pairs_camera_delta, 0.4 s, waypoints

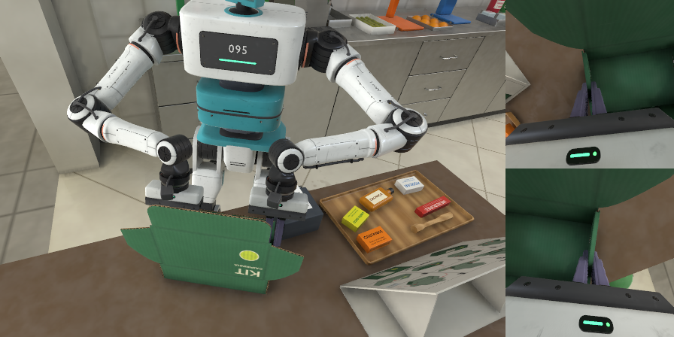R -201 193 778, -10 91 40, -99 -13 6, 9. L 43 208 741, -10 91 40, -99 -14 6, 9. Base. Camera 1502, 6 -74 -67

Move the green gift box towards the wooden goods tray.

R: position x=-2 y=+0 z=+0 rotation rx=-0.1 ry=+0.8 rz=+0.2 grip=-9 | L: position x=+2 y=-3 z=-3 rotation rx=+0.0 ry=+0.8 rz=+0.1 grip=+13 | base forward=+0 left=+0 turn_left=+0.0
